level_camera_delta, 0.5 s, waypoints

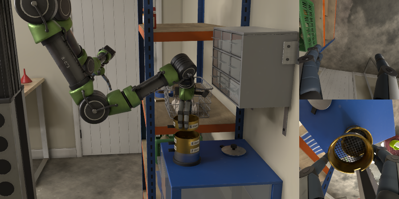R 137 418 1224, 0 100 0, -30 0 -95, 92, tips 0 -52 145, 12 57 147, -12 58 147. L -333 472 2035, 0 100 0, -99 0 -16, 126, tips 0 75 145, 12 -74 147, -12 -74 147. Base. Camera 578, 0 26 97, 100 2 0

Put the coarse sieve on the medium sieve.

R500510474500493500486t500512500i500487501m500488501 L500500500500500500500 B500500500
